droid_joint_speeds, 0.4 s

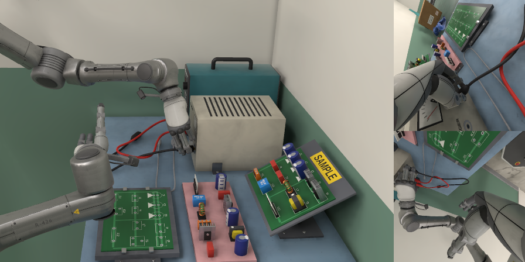R joints 16 13 -14 88 -82 80 -64, 514 19 226, 5 88 47, -26 47 -84, 104, tips 9 -10 133, 25 112 135, 7 113 135, -11 113 131. L joints 41 29 -29 77 59 -69 -68, 749 218 68, 38 17 -91, -4 98 17, 13, tips 16 -36 134, 27 -66 136, 7 -65 135, -11 -47 61. Torso joints 820. Base. Camera 603 -1140 723, 12 91 -40, 99 -11 4

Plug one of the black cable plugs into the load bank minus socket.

[0.00, 0.00, 0.00, -0.01, 0.00, 0.00, 0.00, 0.00, 0.000, 0.000, 0.000, 0.000, 0.000, 0.000, 0.000, 0.000, 0.000, 0.000, 0.000, 0.000, 0.03, -0.01, 0.00, -0.05, 0.01, 0.01, -0.02, 1.00, 0.000, 0.000, 0.000, 0.000, 0.000, 0.000, 0.000, 0.000, 0.000, 0.000, 0.000, 0.000, 0.000, -0.001, 0.000, 0.001]
